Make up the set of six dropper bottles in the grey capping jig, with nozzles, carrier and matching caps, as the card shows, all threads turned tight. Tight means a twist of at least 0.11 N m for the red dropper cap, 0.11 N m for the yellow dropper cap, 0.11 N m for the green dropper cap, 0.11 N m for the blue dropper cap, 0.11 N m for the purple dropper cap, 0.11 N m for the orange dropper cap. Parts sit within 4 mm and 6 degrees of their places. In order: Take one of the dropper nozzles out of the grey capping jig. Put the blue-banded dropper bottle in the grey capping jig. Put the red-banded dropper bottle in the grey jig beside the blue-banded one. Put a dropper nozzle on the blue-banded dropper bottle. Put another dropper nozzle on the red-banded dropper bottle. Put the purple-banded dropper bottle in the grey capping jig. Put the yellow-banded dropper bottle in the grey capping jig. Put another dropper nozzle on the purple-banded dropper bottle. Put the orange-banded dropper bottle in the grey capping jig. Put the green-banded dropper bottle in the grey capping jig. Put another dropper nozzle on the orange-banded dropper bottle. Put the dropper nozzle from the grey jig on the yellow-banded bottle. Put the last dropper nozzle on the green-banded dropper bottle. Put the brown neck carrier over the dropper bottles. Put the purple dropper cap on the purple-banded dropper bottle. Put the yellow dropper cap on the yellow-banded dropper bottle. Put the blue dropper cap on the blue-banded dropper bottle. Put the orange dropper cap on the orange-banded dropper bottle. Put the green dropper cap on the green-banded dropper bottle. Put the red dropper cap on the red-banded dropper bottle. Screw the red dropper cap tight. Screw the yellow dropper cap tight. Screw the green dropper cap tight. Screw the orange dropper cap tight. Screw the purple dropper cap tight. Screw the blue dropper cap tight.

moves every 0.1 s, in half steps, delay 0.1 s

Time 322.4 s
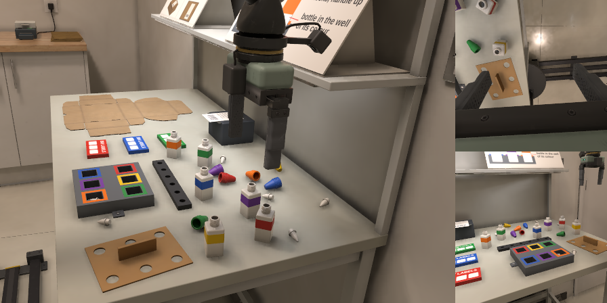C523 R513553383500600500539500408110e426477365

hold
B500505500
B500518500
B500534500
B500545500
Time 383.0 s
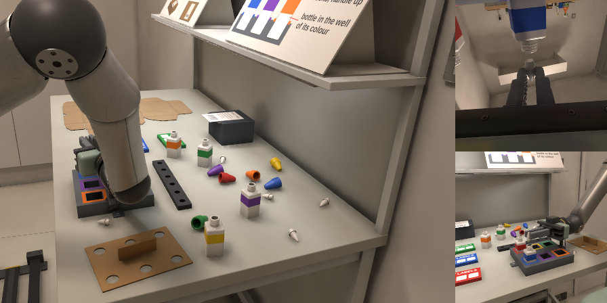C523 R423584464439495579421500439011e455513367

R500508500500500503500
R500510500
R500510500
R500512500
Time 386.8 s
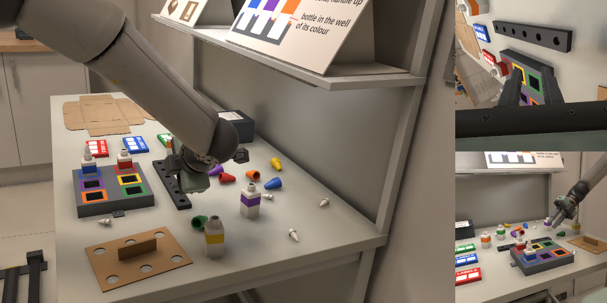C523 R480594437465567566532574441026e441498360

R601520454491452425500
R603522453486448429500e514514501
R603522453483446434500
R604520454482442438500
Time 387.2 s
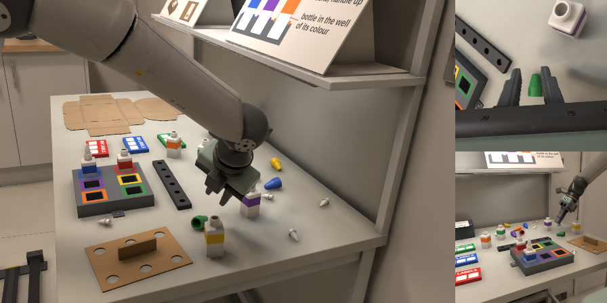C523 R503598426486585550585537461026e443501360

R605516458479438444500
R605512464477434454500
R603510468476434465500
R589514476478444476500
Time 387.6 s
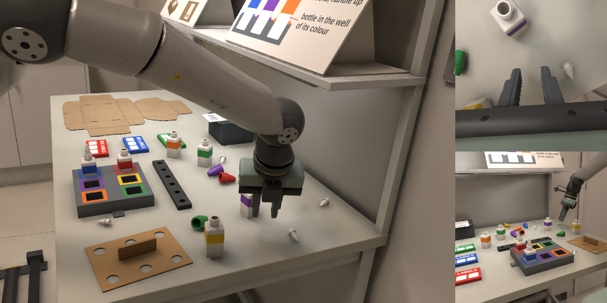C523 R527601417501594533600497507026e450508362

R567518485484456485500
R539518492492474491500
R517516498496488496500
hold
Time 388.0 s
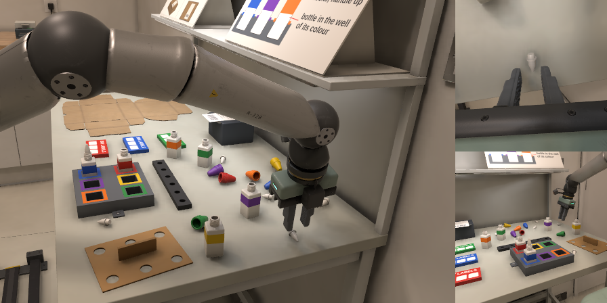C523 R540604414503597525593489534026e458519367

hold
hold
hold
R501502501
hold
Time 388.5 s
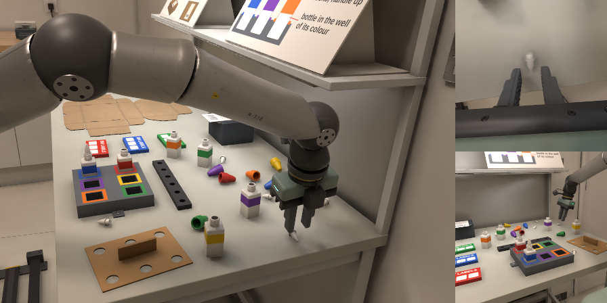C523 R540605414503597524593488536026e459519367

hold
hold
R499508501
R500518503
R501528504
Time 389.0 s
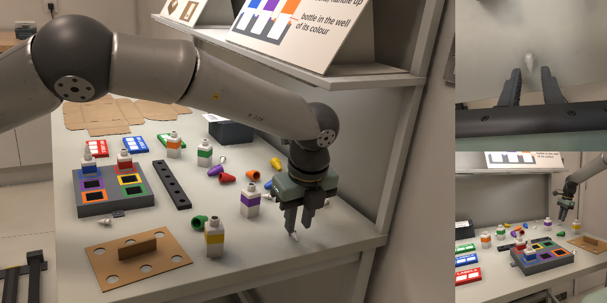C523 R540605414503597524593488536026e459520367

R501530504
R501524501
R501514501
R500506500
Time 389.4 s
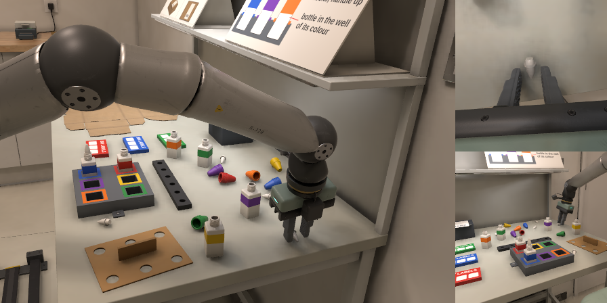C523 R541611415503597524593488536026e461523368

R500502500500500500497
R499500499500500500496
R500500500
R500500500500500500497
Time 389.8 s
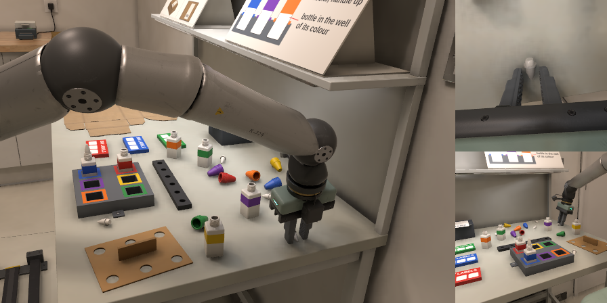C523 R541612415503597524593488536022e461523368

hold
R500500500500500500497
hold
R500500500500500500497
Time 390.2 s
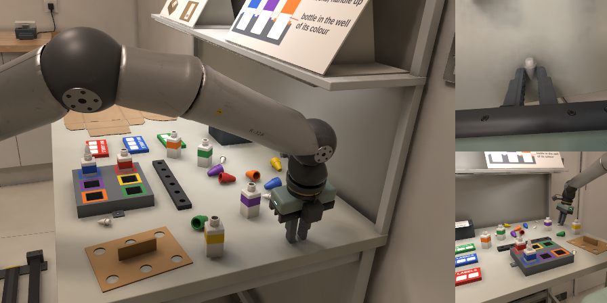C523 R541612415503597524593488536016e461523368

hold
R500500500500500500497
hold
hold
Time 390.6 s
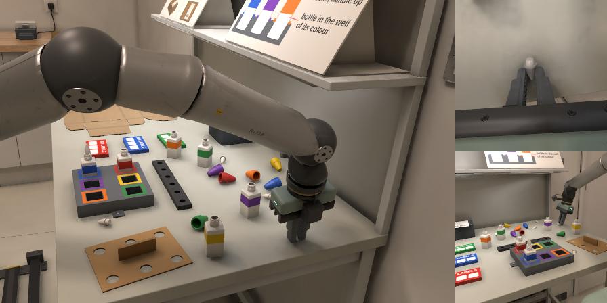C523 R541612415503597524593488536011e461523368

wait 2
R500492500500500500494
R496482501501502501494
R484472506507514507495
R473466511512528516500
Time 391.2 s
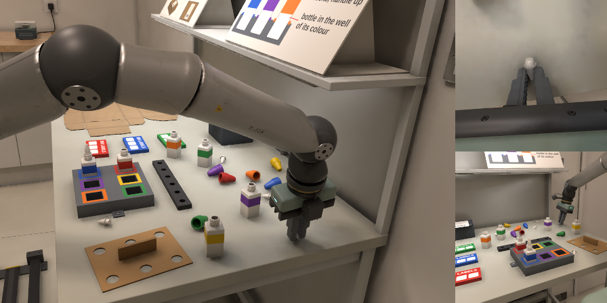C523 R541611415503597524593488536010e460522368

R455462519520546528500
R438464527526558538500
R429464529526564547500
R426466532524568554500
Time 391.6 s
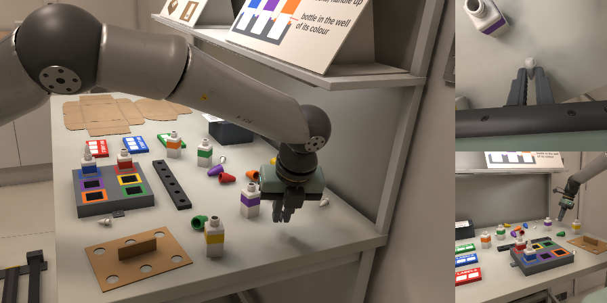C523 R533603418496593535600501508010e456516364

R425468533524566559500
R425468533522562563500
R422470539519560566500
R416472544518556570500e478484476
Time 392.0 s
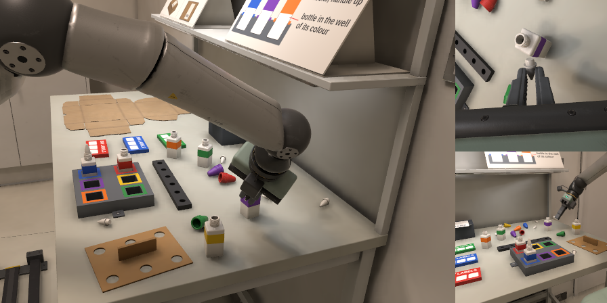C523 R514595426482578559577549460011e450510358

R413474550513552574500e483488481
R410480555510548577500e484486488
R405482562509544578500
R405482562509540581500
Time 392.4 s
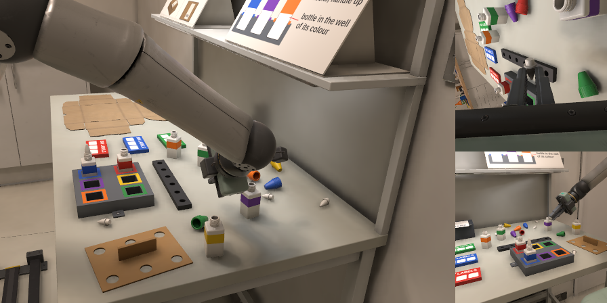C523 R495589437472558576518581445011e446506355

R404482563507534582500
R404482563506530584500
R404484563506524587500
R404484563504518588500
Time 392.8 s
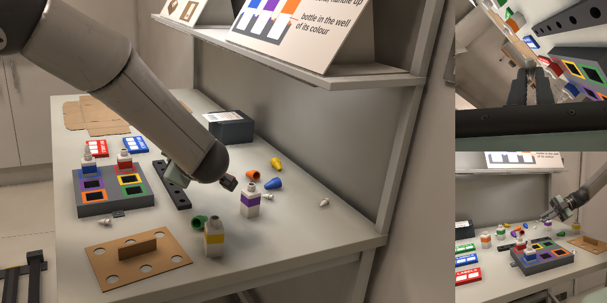C523 R473585451466534588452574453010e444504355

R405486565501512588500
R406488563502508585500
R422496554502504571500
R441504540500500554500
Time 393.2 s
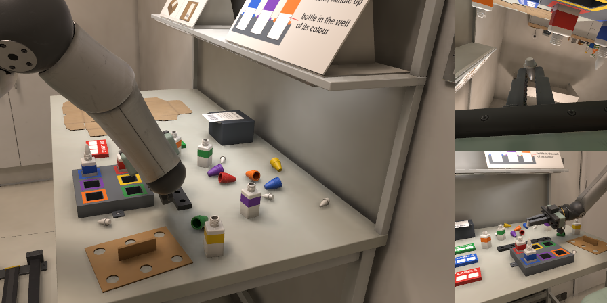C523 R452582466462507592411526461010e450510357

R465508524500498533500
R483510510499498514500
hold
R500502500500500500500
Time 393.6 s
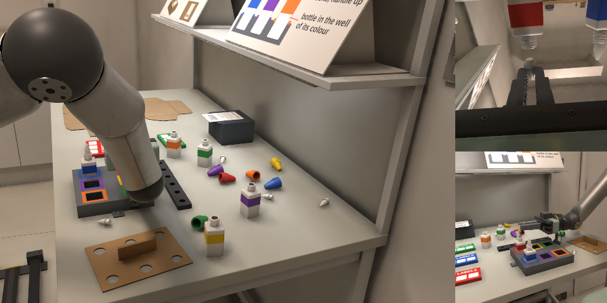C523 R443584472461496592408500461010e456518359

hold
hold
R500500500
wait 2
R500502500
R500508500
R500512500
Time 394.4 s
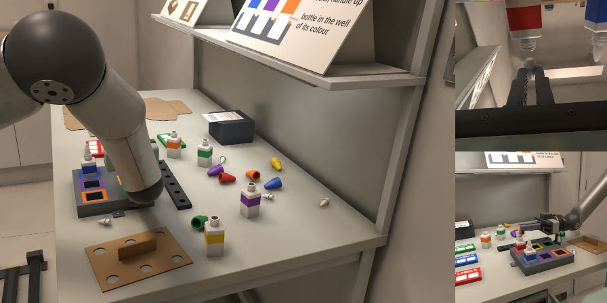C523 R443584472461496592408500461010e456518359

R500512500
R500510500
R500510500
R500512500
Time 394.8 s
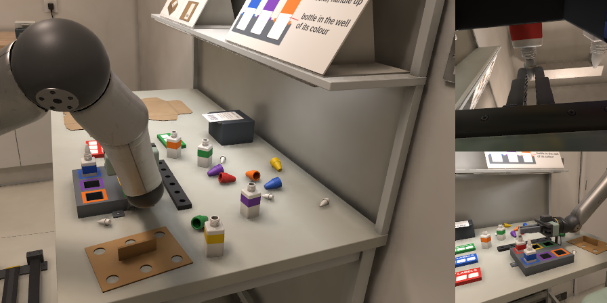C523 R443586472461495592408500461010e457520360

R500512500
R500514500500500500500
R500516500
R500518500
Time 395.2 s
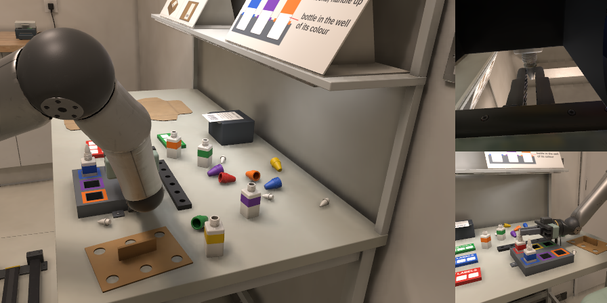C523 R443588472461494592408500461011e459523360

R500514500
R500500500500500500500
R501500501497500500500
hold
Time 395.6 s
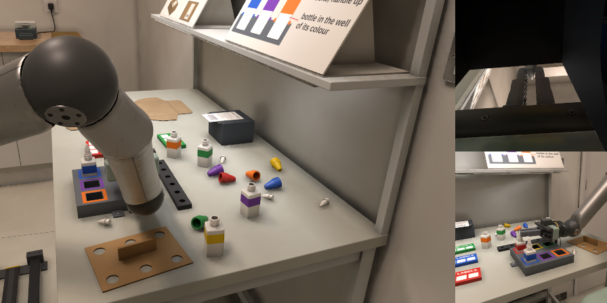C523 R443589472461493592408500461011e459524359

hold
R500502500
hold
R500502500499500499516
hold
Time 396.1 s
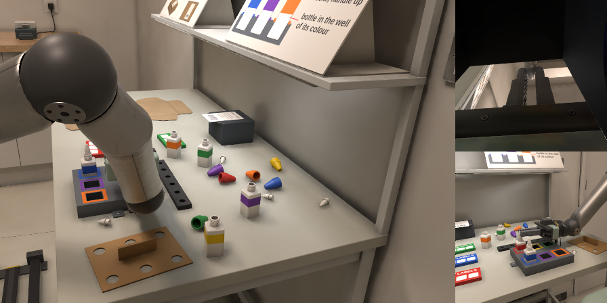C523 R443589472461494592408500461011e459524360

hold
hold
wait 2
R501492499499500499500
R506482497497500494500
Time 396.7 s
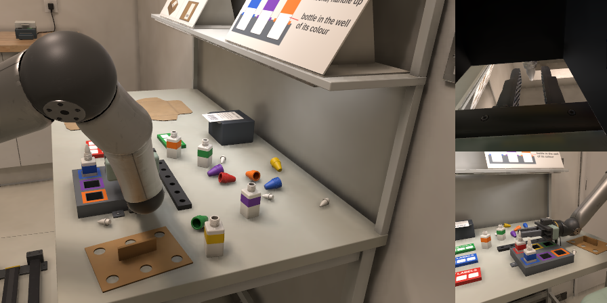C523 R443589472461495592408500461027e459523360

R520478490494502481500
R538478482489502467500
R559486470483498445500
R580496463476496429526
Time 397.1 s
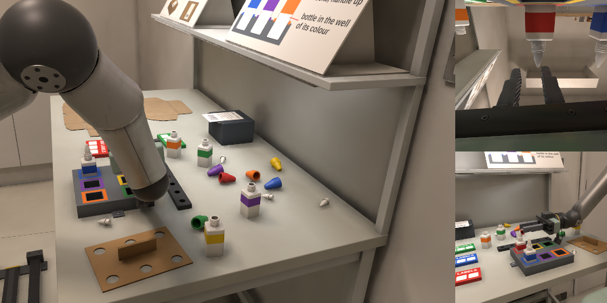C523 R447585470462505592409512461027e453512360

R588502458473490422500
R593504456470484419500
R593506456467476419500
R594506455466470420500
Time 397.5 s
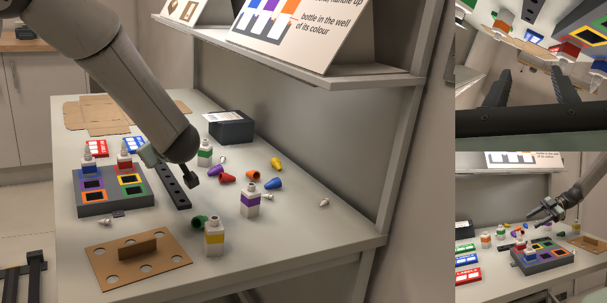C523 R467585460469544584431551448053e439495366

R596506456463466426500
R594506455461462430500
R594506455456456434500
R594508452453452440500
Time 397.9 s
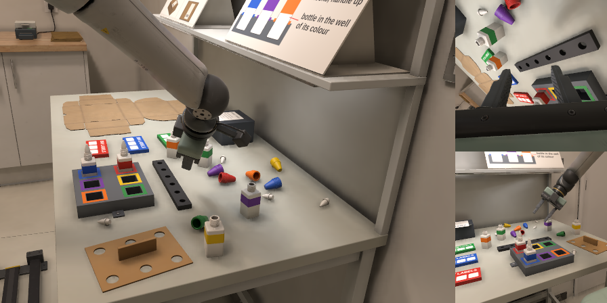C523 R488586450486578561483559421053e433487376

R594510455450450445500
R590510456450450451500
R574514465455458462500
R558520474464468473500
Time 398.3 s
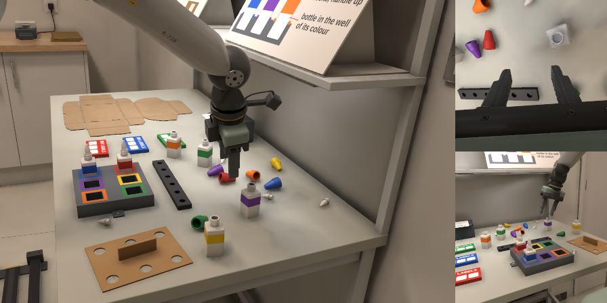C523 R509587440508596527536523409053e434488387

R535520485478480485500
R516518494489490494500
R504514499494496497500
hold
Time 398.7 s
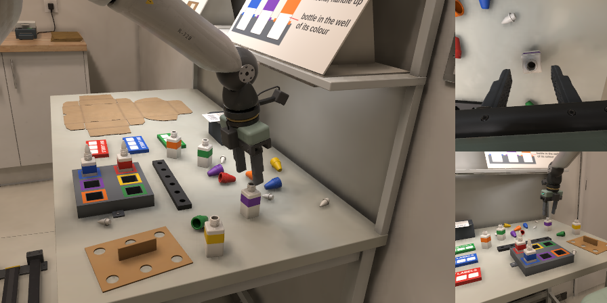C523 R518590436517598512553501415053e437490392

hold
hold
hold
hold
R503516500
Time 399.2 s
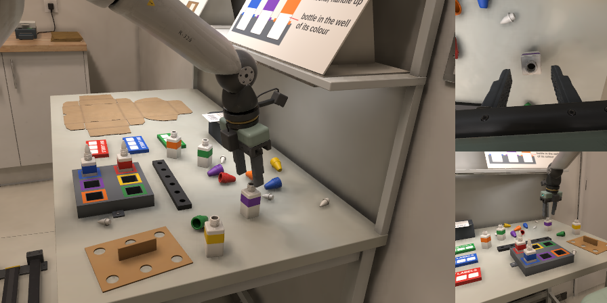C523 R518591436518598511553500415053e437490393

R504532502
R506546503
R506550503
R506540503
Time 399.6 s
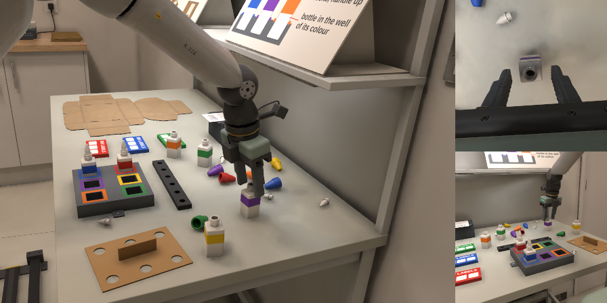C523 R519599436518598511553500415053e440493393

R503524503500500500460
R501510501500500500460
R500504500500500500460
hold
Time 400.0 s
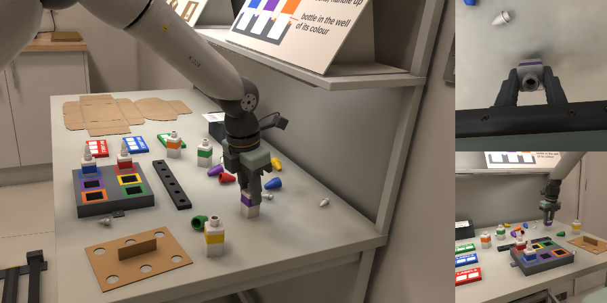C523 R519603437518598511553500415031e442496395

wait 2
R499494499
R496484501499504501500
R483466502500510503500
R466454504500518503500
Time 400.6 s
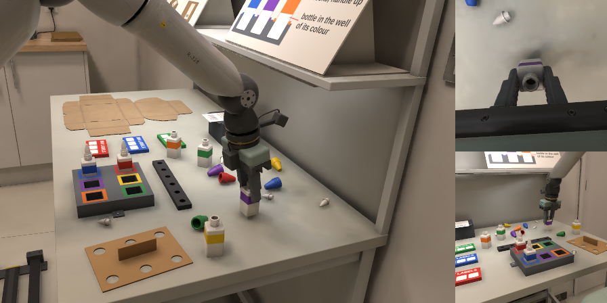C523 R518601437517598510551500414031e442495395

R440452508501532504500
R416460514500546506500
R397474515498558507500
R386486517498564507500e425460522
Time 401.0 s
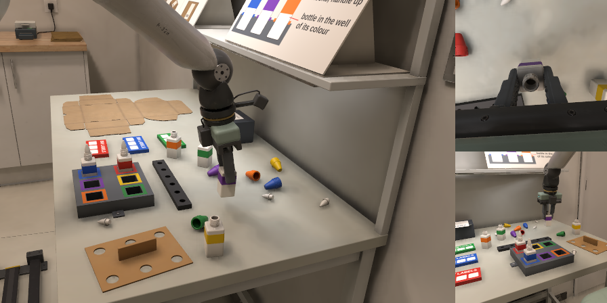C523 R503591439517598506524502403031e429485398

R380494517498566507500
R379500515497566506500
R379502518497566503500
R379500518497566503500
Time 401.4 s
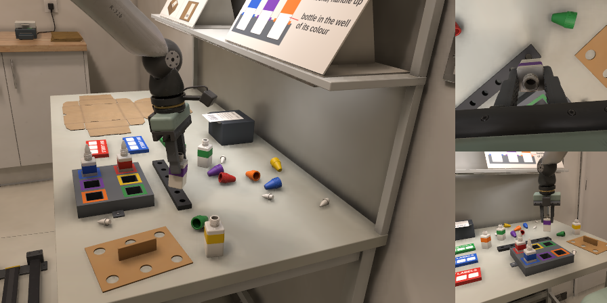C523 R476590443514599497473500404031e412477403

R380498517496568501500
R380500517496568498500
R382502518496566496500
R387504516496562496500
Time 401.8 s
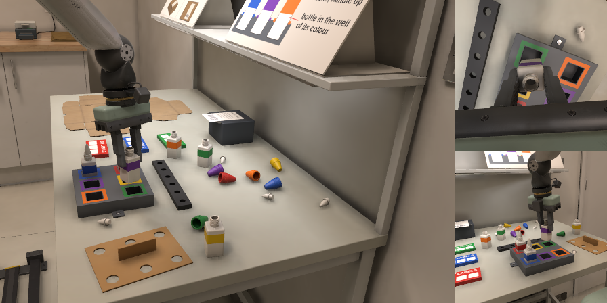C523 R453590446511599489434499425031e398473404

R409508513494552497500
R430510509497538497500
R459512508499522499500
R481510503500510500500
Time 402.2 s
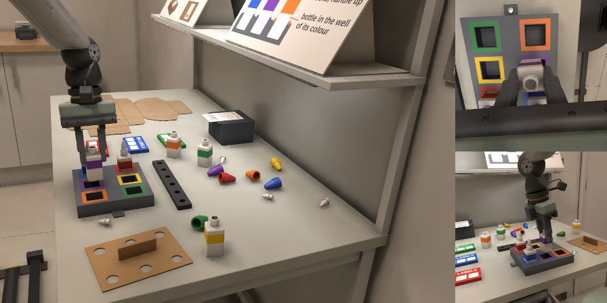C523 R431592449509598481409500458031e391472404

R497508503500504500500
R500502500
hold
hold
hold
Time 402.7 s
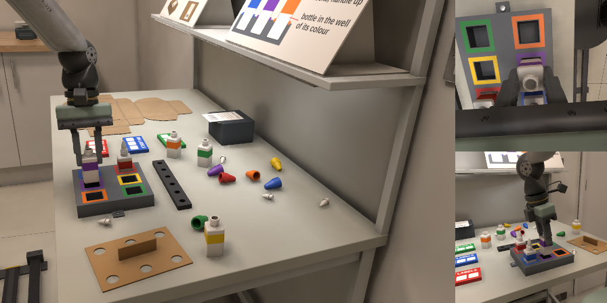C523 R429593449508598481408500461031e391472405

hold
R500506500
R499510501
R499510501
R500510500
R500512500
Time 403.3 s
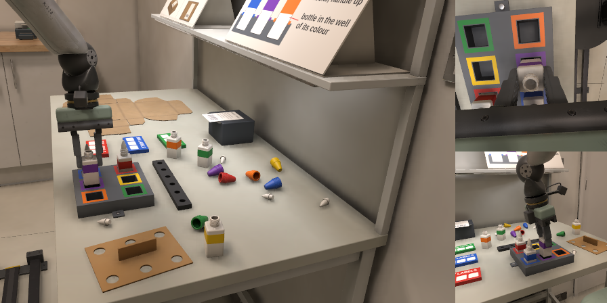C523 R429595450508598481408500461031e392472407

R500512500
R500510500
R500510500
R500512500
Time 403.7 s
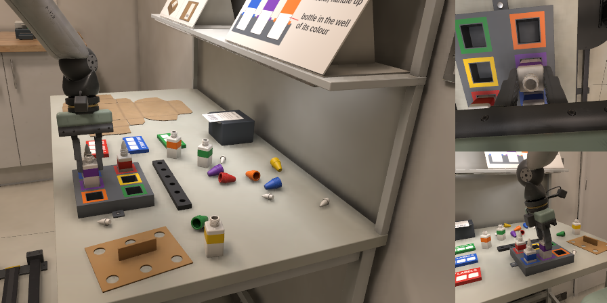C523 R429597450508598481408500461031e393473408

R500512500
R500510500
R500510500
R500512500
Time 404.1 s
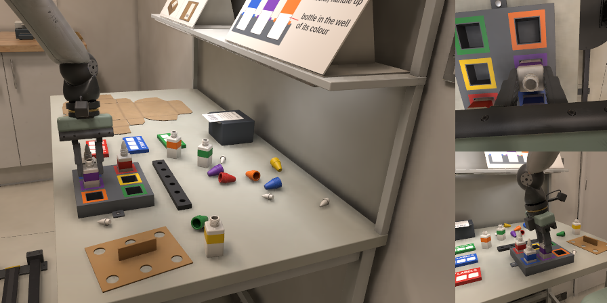C523 R429600450508598481408500461031e395474410

R500510500
hold
hold
R500500500500500500512
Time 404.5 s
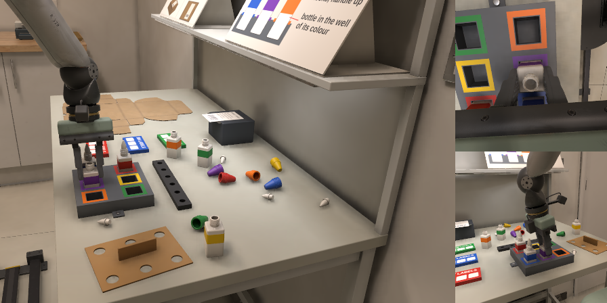C523 R429602450508598481408500461031e396474411

hold
hold
hold
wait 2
R500490500
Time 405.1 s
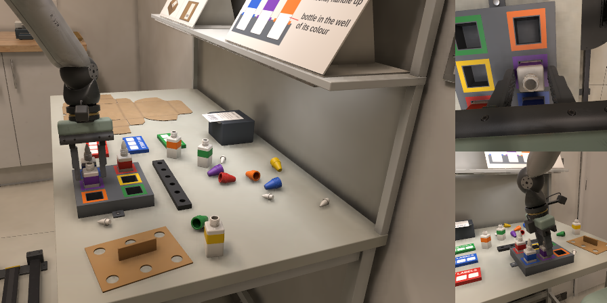C523 R429602450508598481408500461043e396474411

R501478499
R510464493501502501500
R523452484
R544450471503504500500
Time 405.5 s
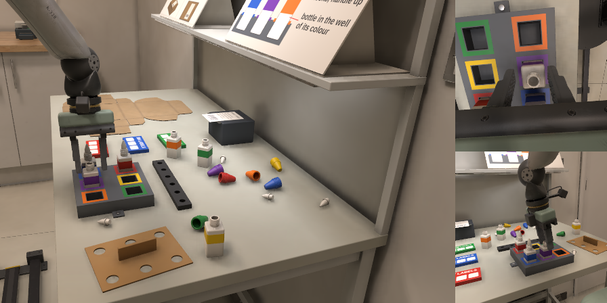C523 R431595449508598481408500462043e393473408

R563456459506504500509
R580472446507506502500
R591486439507506502500
R596496437507506502500
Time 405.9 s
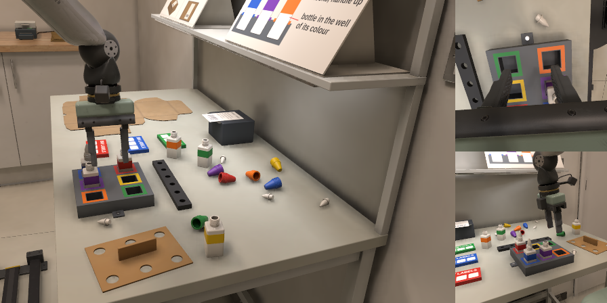C523 R444588440506599485407501465052e392471400

R598500435507506502500
R598500435508506503500
R597500434508508503500
R597500434507508502500
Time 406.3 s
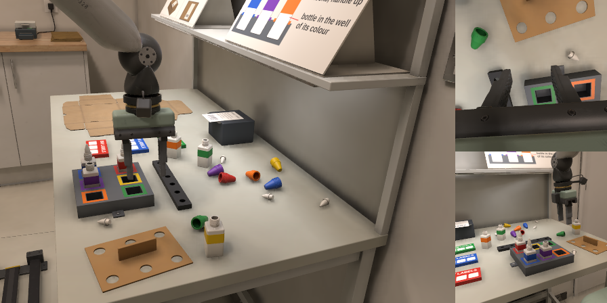C523 R468587424503600492405500470052e400473399

R596500437507506502500
R595502438507506502500
R591504439507506502500
R573510450506506500500
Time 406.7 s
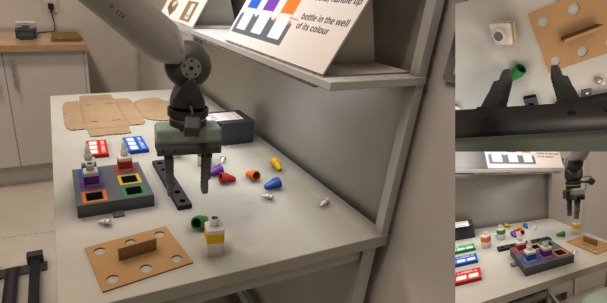C523 R490587410500600497403500475052e414477398

R554514462504504499500
R532514479503502500500e532514487
R515512492
R504508499
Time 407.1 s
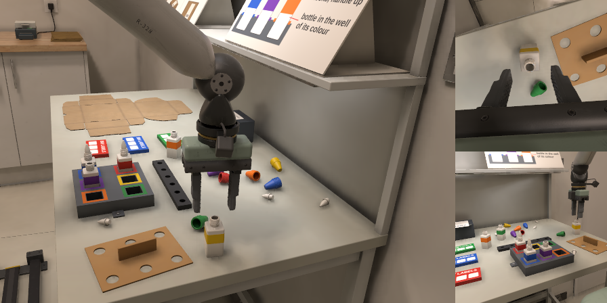C523 R500590402499600500403499477052e424482395

hold
R500500500
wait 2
R500516500
R500532500500502500500
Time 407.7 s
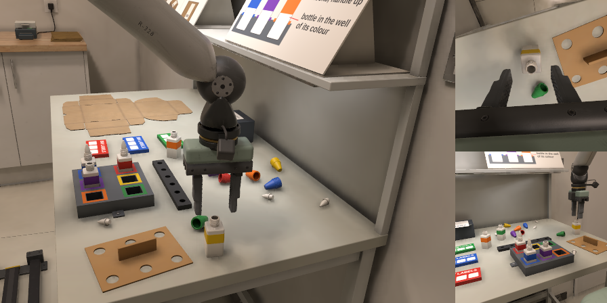C523 R500591402500600500403500477052e425482395

R500546500
R500550500
R500540500
R500524500500500500460
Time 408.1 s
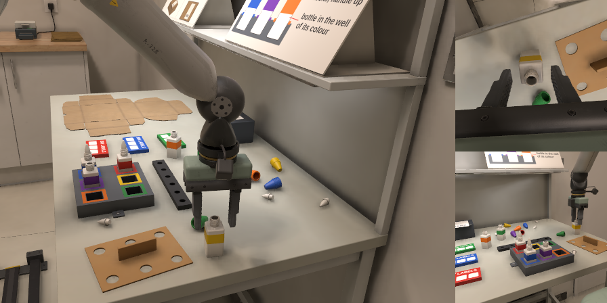C523 R500600402500600500402500478052e430485396

R500512500500500500460
R500504500500500500460
R500500500500500497490
R500500500500500500490
